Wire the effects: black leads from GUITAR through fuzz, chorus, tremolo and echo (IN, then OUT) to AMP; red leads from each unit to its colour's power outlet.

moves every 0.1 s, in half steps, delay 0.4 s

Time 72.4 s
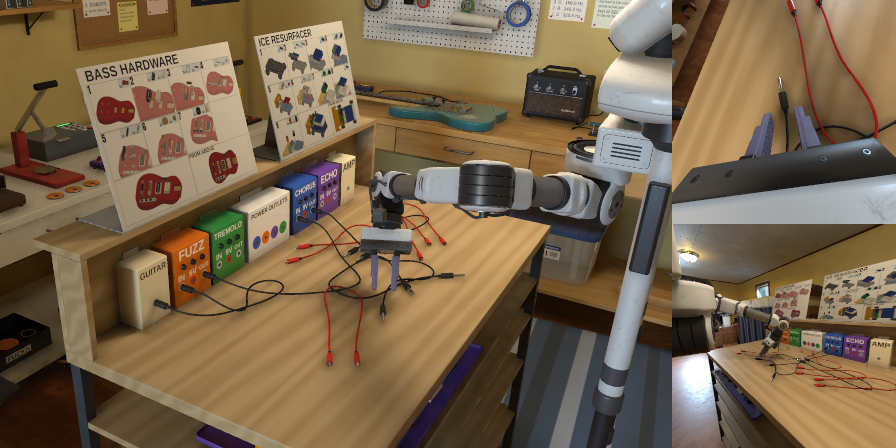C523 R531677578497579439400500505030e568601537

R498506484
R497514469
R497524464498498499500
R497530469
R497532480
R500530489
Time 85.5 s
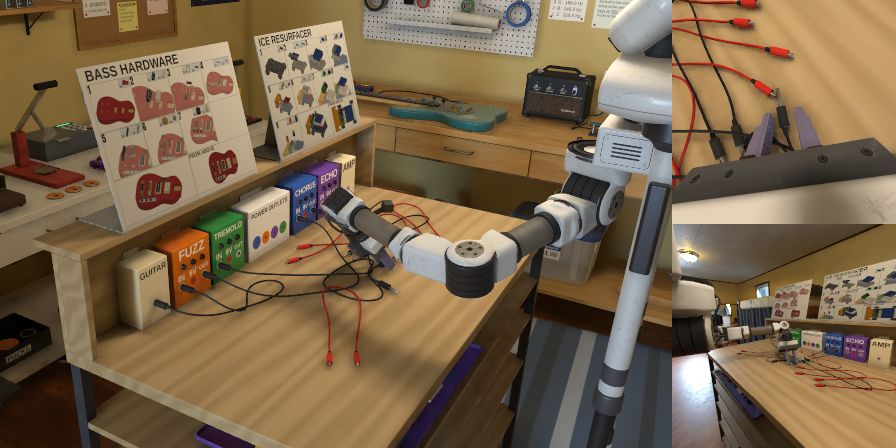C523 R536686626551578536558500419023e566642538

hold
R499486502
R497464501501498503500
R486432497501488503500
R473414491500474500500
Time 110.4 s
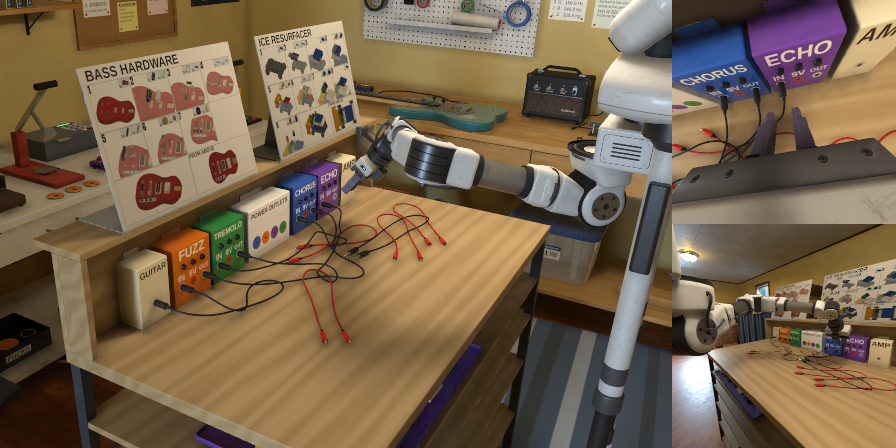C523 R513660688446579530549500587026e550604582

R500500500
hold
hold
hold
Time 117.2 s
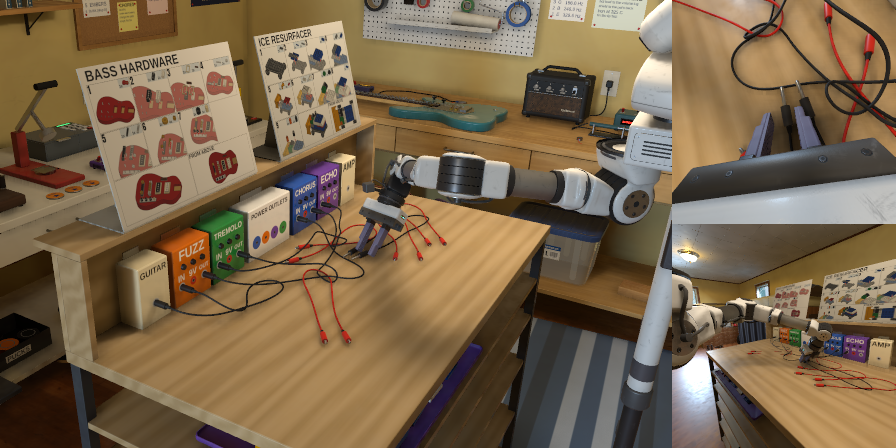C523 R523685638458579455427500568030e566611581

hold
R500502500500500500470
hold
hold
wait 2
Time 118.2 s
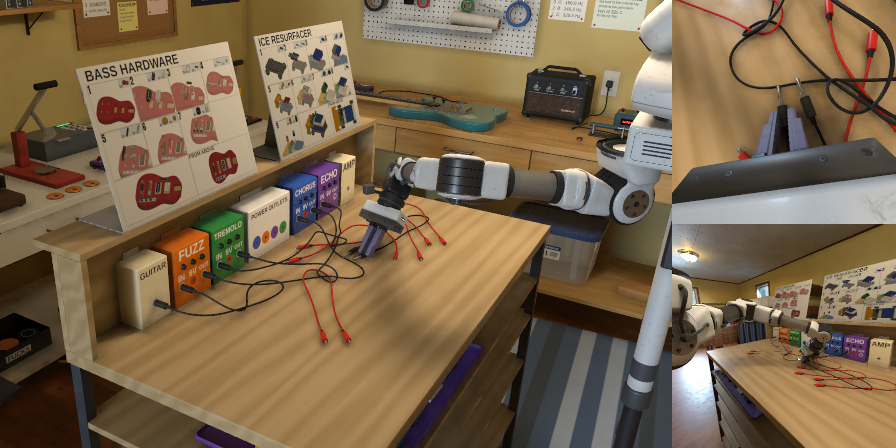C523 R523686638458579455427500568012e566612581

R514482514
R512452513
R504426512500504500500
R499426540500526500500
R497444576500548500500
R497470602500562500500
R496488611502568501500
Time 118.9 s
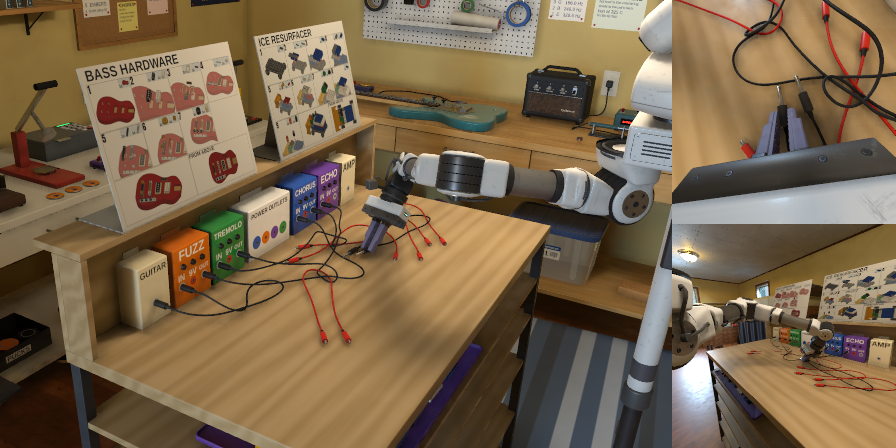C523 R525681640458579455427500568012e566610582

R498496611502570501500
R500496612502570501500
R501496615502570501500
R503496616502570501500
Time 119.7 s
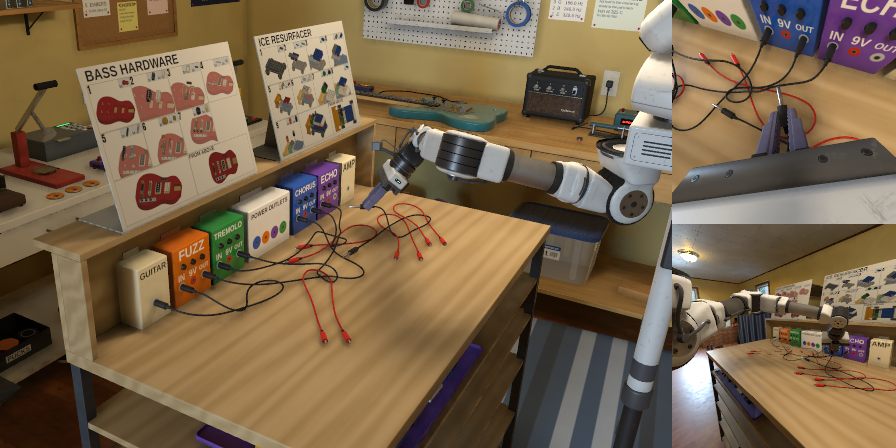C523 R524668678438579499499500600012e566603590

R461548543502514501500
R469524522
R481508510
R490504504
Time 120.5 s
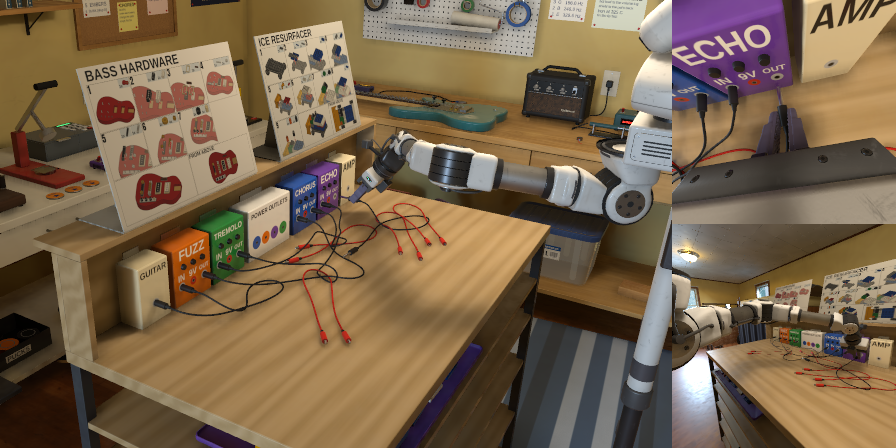C523 R517676707446578530549500587012e565613602

hold
hold
R496500505
R493500508499500497500
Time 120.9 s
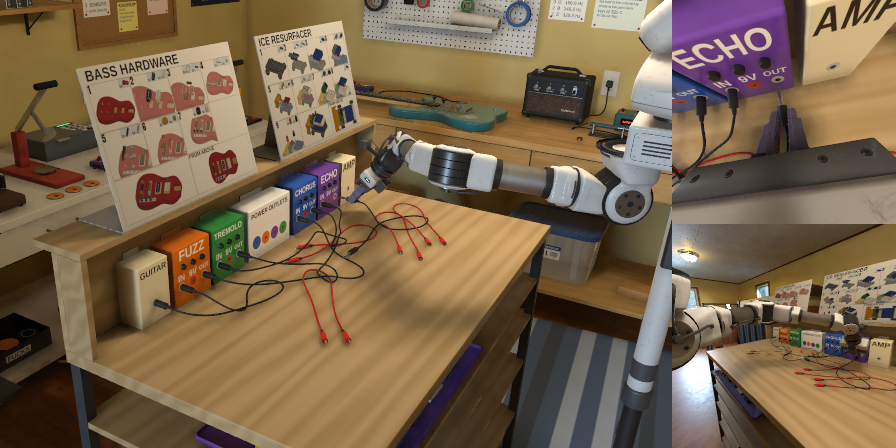C523 R516676707446578530549500587012e565614602

R490500509
R491500507
R491500505
R491500505
R494500504
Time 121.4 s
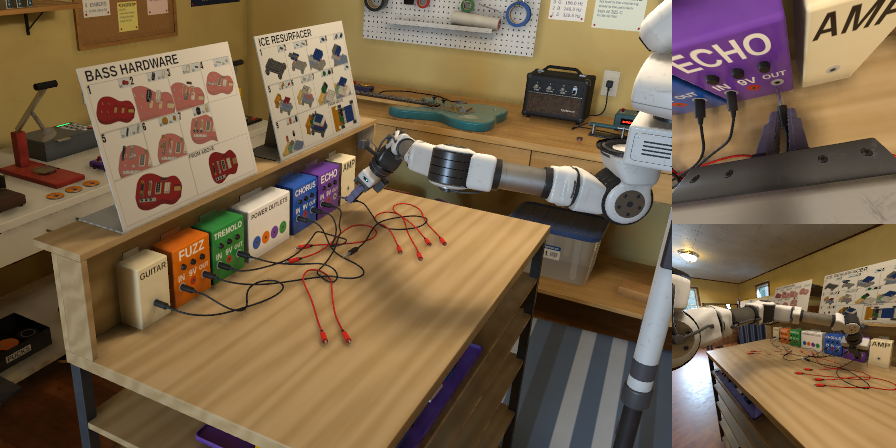C523 R514676708447579530549500587012e565614603

hold
hold
R491500505501502503500
R481500510
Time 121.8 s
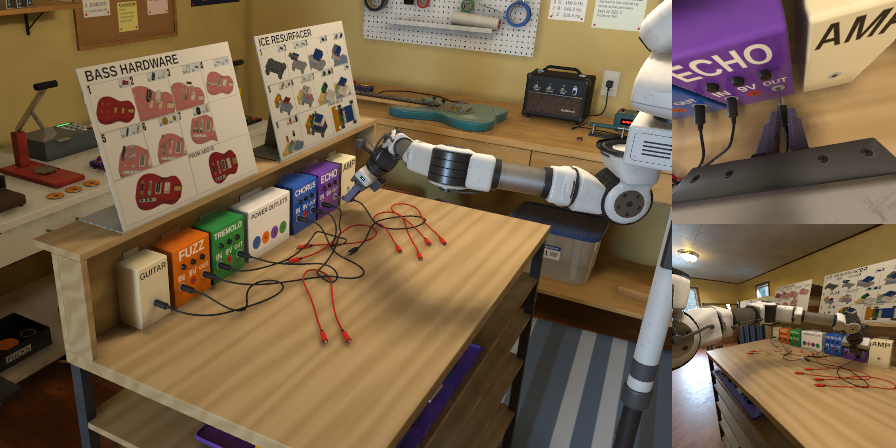C523 R513676709447579530549500587012e565615605

R478500513
R478498513
R477498514
R474500516
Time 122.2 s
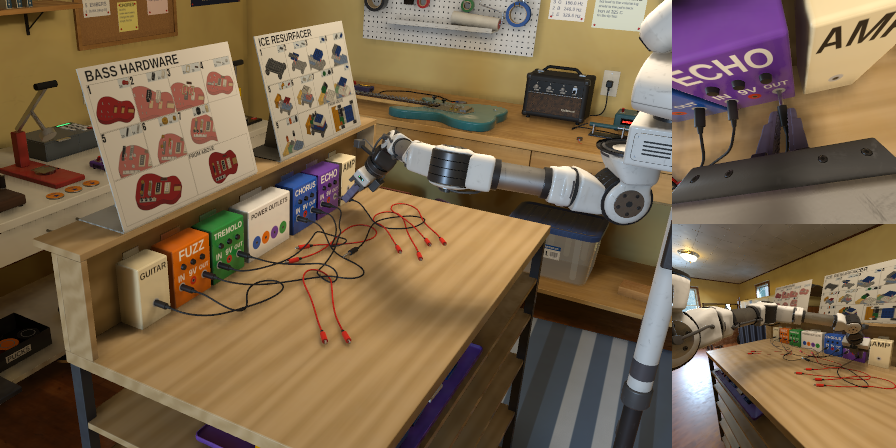C523 R511676710446579530549500587012e565615606

R471500518
R474500516
R485500511
R485498509
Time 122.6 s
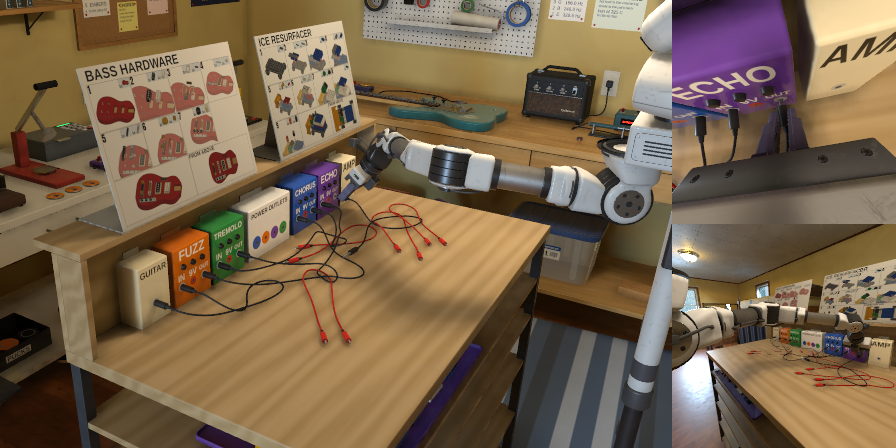C523 R509676711448580529549500587012e566616609

R493498506
R499498502
R503498499
R504498500
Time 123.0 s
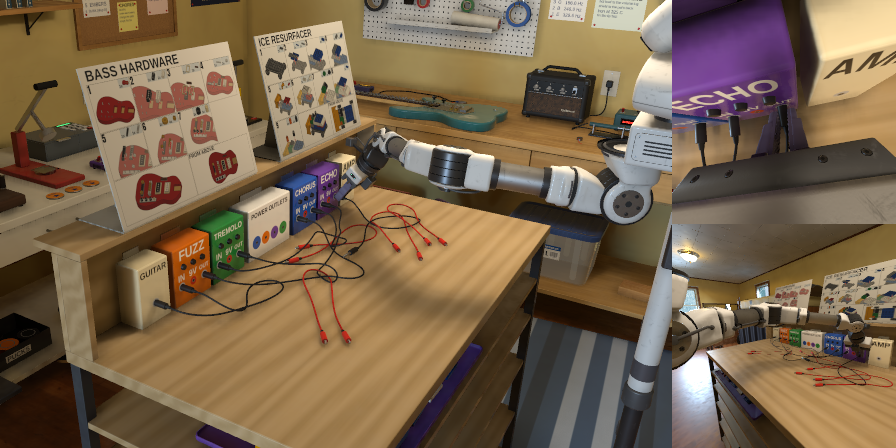C523 R507676712447580529549500587012e566617611

hold
hold
R500498500
hold
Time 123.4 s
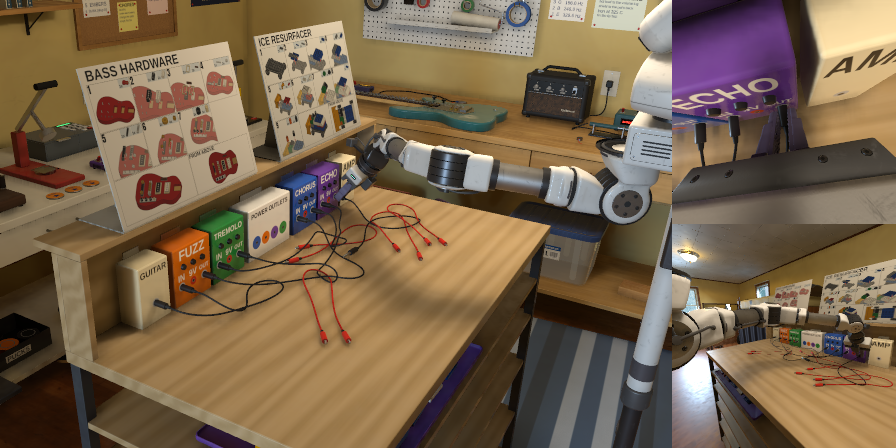C523 R507677712447579530549500587012e566617610

hold
hold
R503498499500500500510
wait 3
R501496498
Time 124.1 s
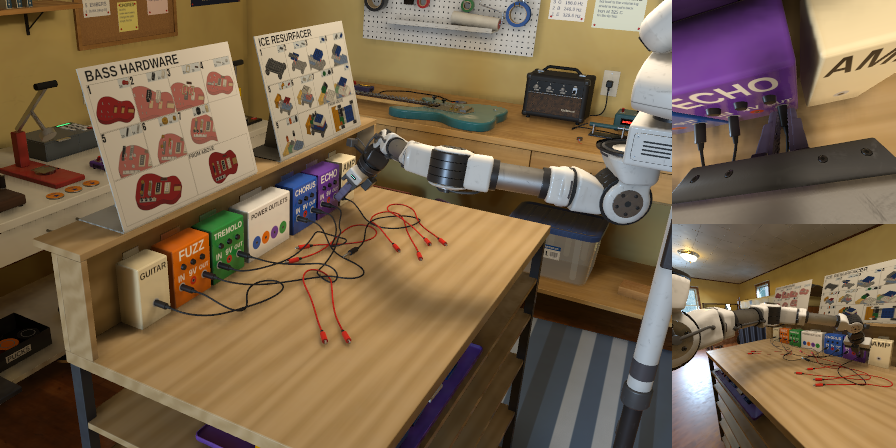C523 R507677712446579530549500587012e566617610

R511486494
R525466482499498502500
R537442463499490502500
R540438445500474500508
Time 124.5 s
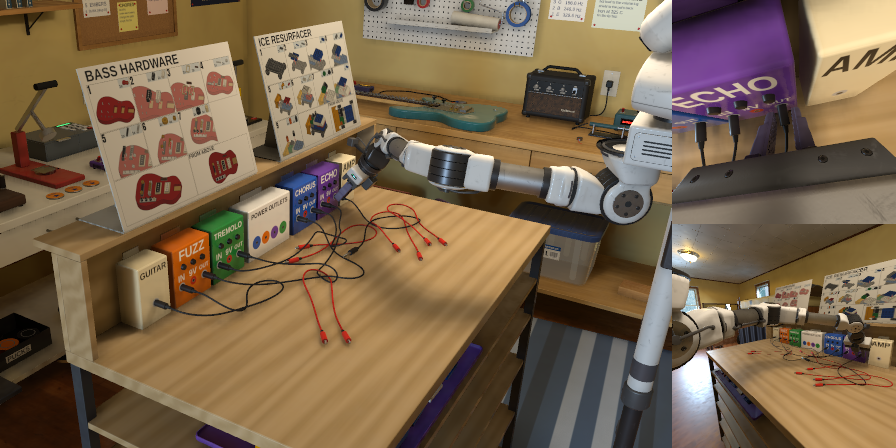C523 R507676712446579530549500587022e566617609

R527462422501454498500
R513486408501438498500
R505498403500432500500
R507502403500430500500
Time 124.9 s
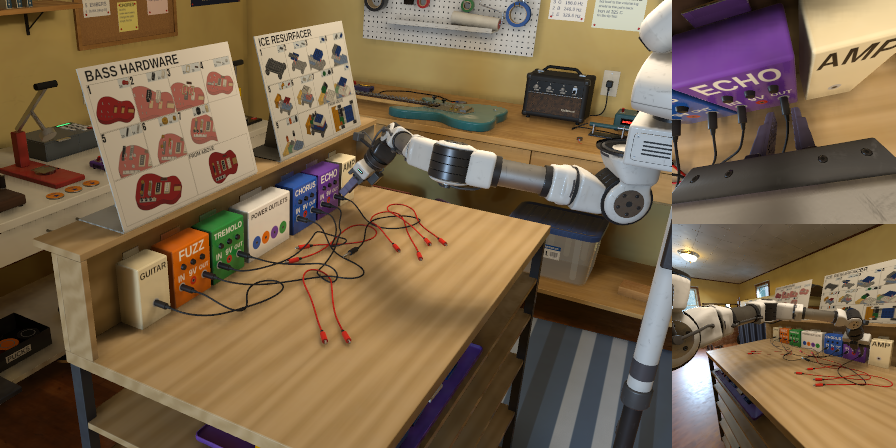C523 R512669708445578529547501588022e566611605

R507502403498430499500
R508502404498430499500
R508502404500430500500
R511504403501430498500
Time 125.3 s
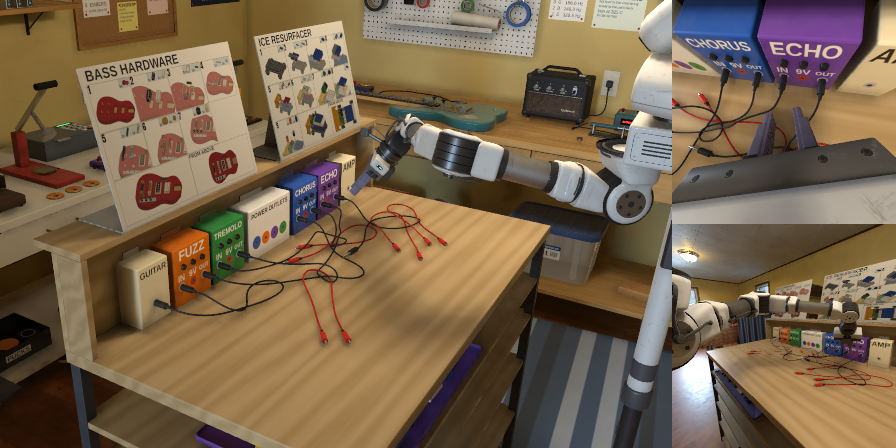C523 R516664690438578506509499600030e566605599

R513504404499430497500
R514512413498434499500e503488493
R510534428498446499500e502492494
R507548451500462500500e497512497
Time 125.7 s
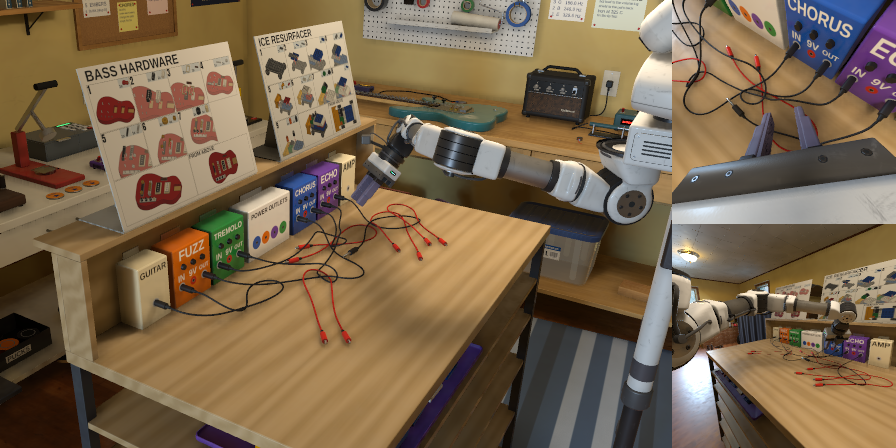C523 R518664670443578476459499591030e566603597

R503546475501480498500e496520500
R501532492e496516505
R500518500
R500508500
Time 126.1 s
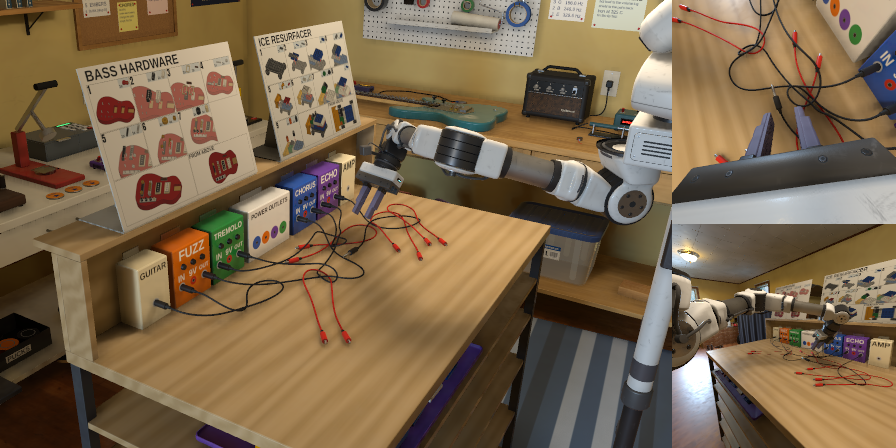C523 R520667652460579453423499564030e567602594

hold
hold
hold
hold
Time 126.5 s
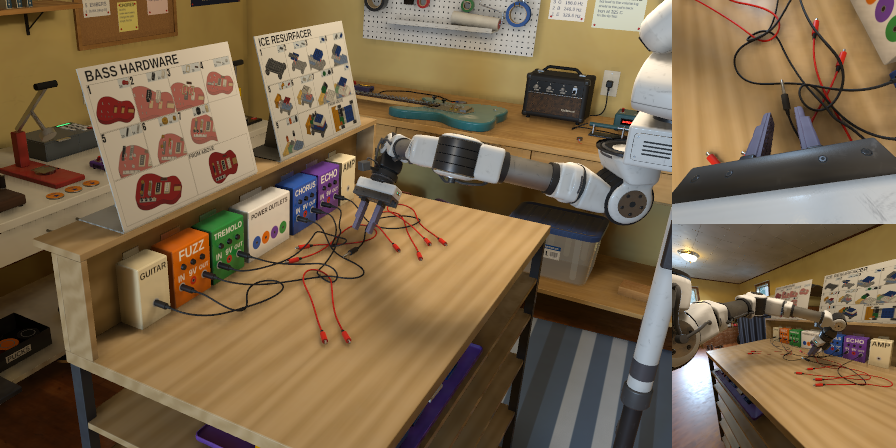C523 R521674649465579450418499557030e566606594

hold
R501500503
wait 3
R498502499
R495504496
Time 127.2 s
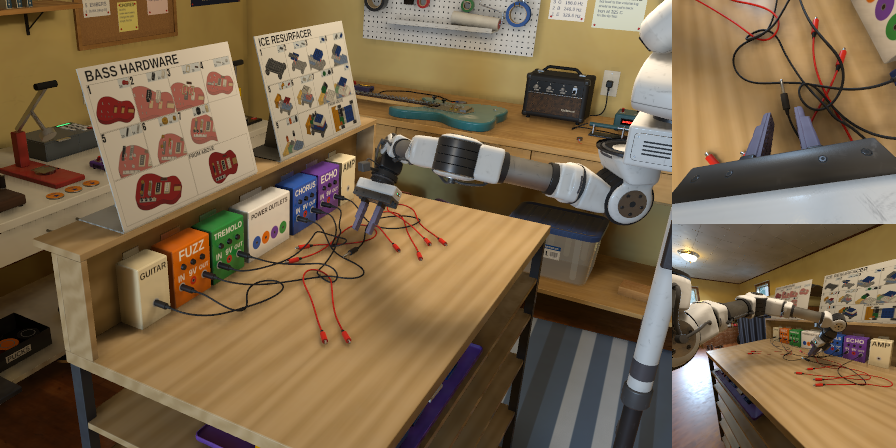C523 R521675649464579450418499557030e566606594

R494504493
R493504491
R492506493
R492506493498500499500
R494506493
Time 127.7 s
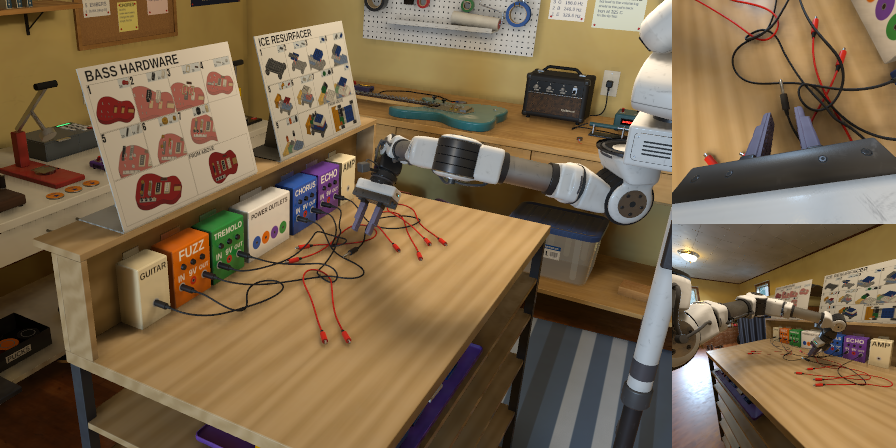C523 R520675649464579450418499557030e566606594

R494506493
R494508493
R494508493
R494508493
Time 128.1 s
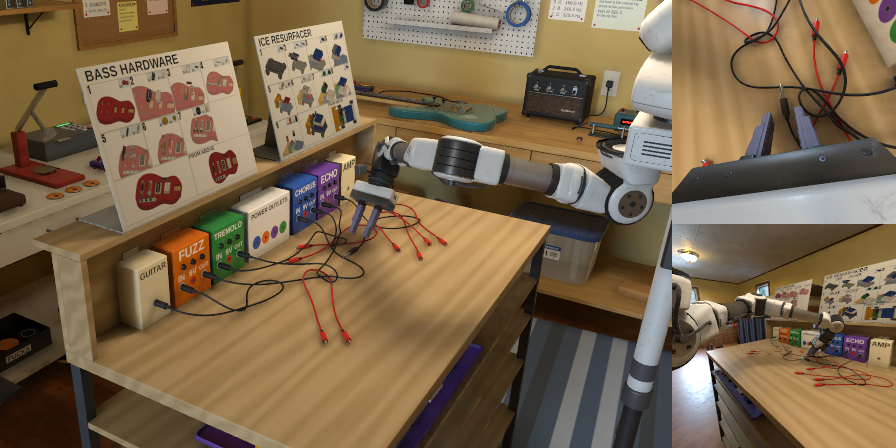C523 R519676647465579449418500557030e566607593

R492506493
R492506493
R494508493
R496508494
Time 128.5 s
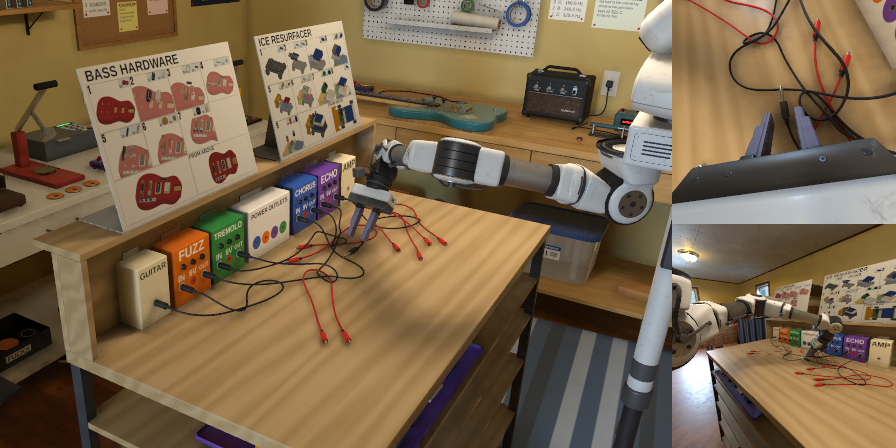C523 R517678646465579449418500557030e566608593

R497510497
R499510497
R498512499
R499512497
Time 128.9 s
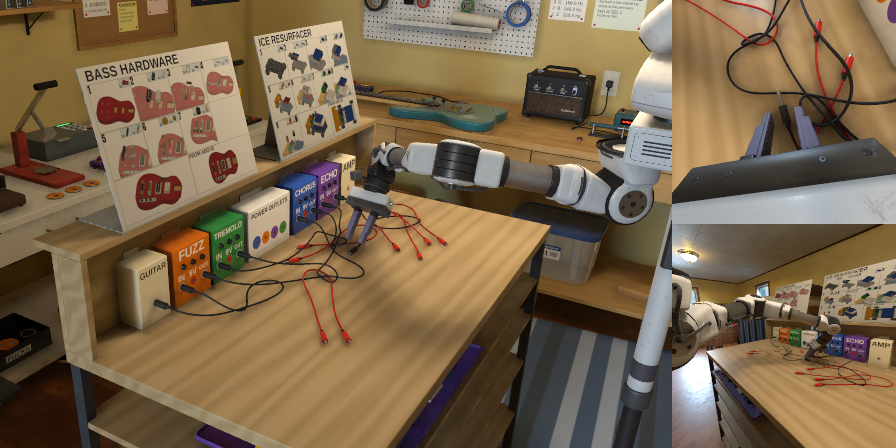C523 R516680644465579449418500557030e565608592

R499512497
R499512497
R500512500500498500500
R500512500
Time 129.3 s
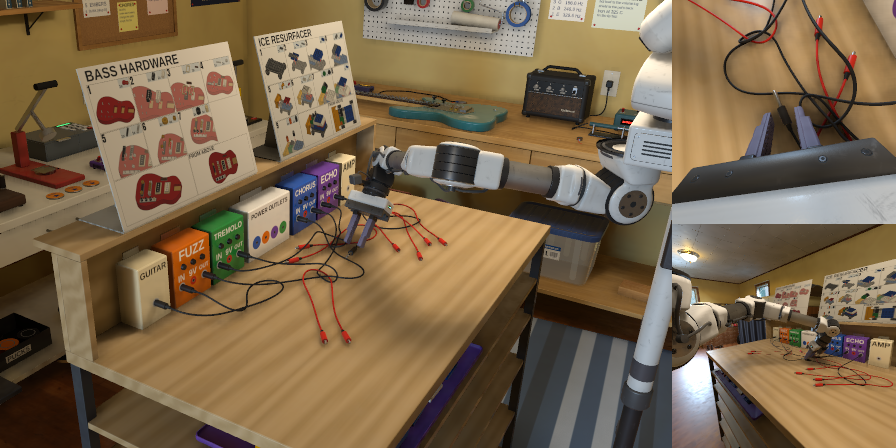C523 R516682644465579449418500557030e565609592

R500510500
R498510499
hold
R500504500
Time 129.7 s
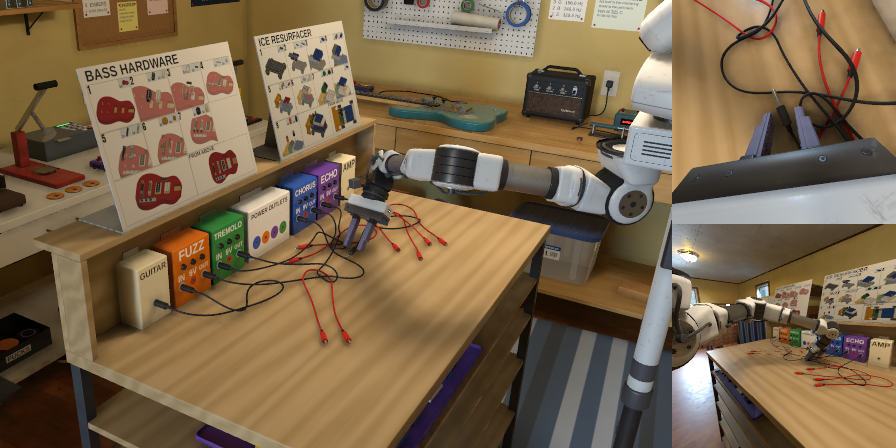C523 R516684643465579449417500556030e565611592

hold
hold
R500504500498500499470
hold
hold
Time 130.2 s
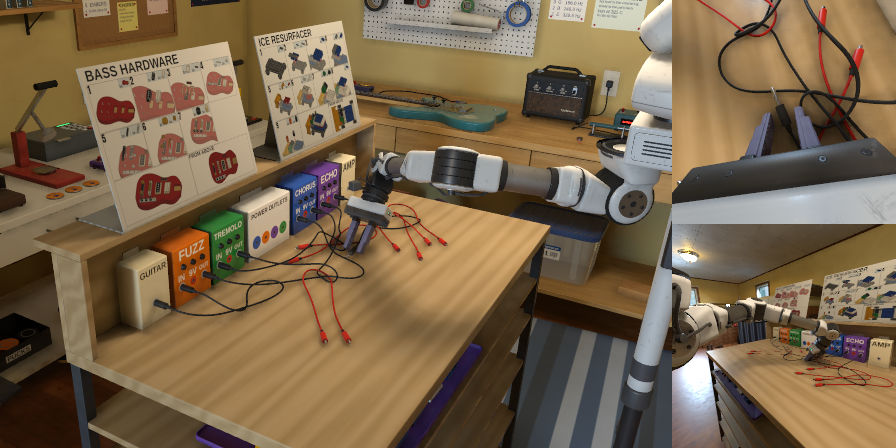C523 R516686643465578449417500556030e565612592

hold
hold
hold
hold
hold
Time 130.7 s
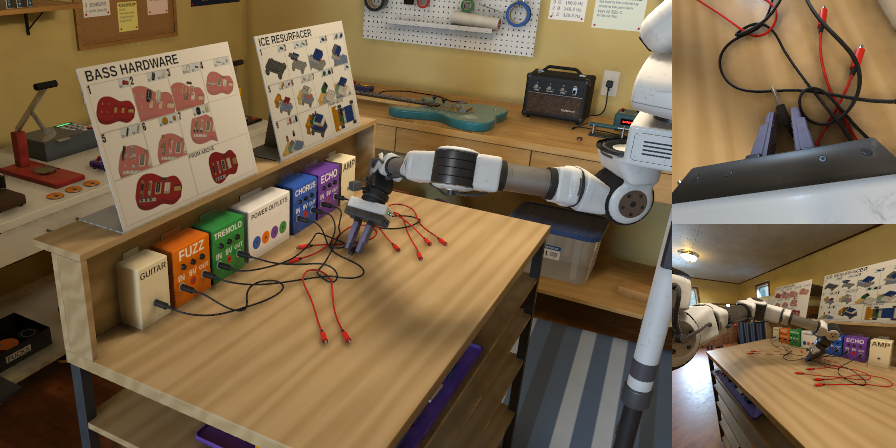C523 R516686643465578448417500556014e565612593

R506500511
R513494520
R516476524
R513454520502504501500
R510428528502514501500
R511418543500526500500
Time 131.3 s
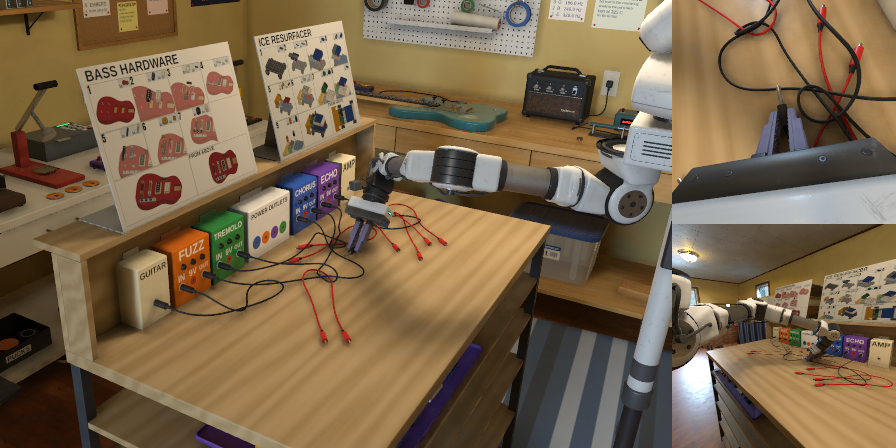C523 R516686645465578448417500556012e565612593

R515442575500544500500
R520476601500560500500
R523494615500568500500
R525496616500570500500
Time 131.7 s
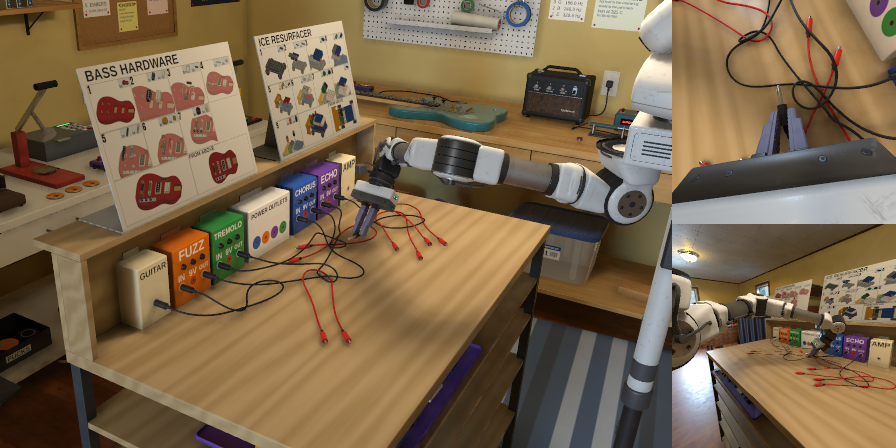C523 R519674650461578452422499562012e566607595

R526496616502570501500
R528496617502570501500
R530498618501570498500
R531498616501570498500
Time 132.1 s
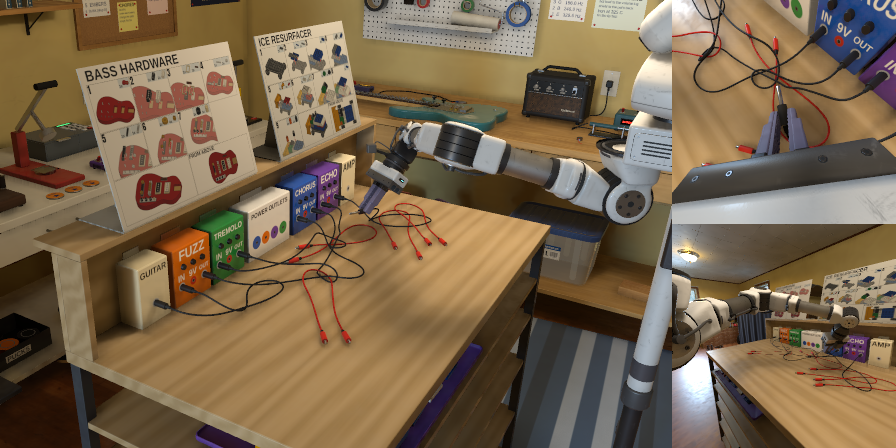C523 R523669672445579472455500589012e567601600

R531496616502570501500
R528500613502568501500
R502526596502550501500
R475552572503530499500
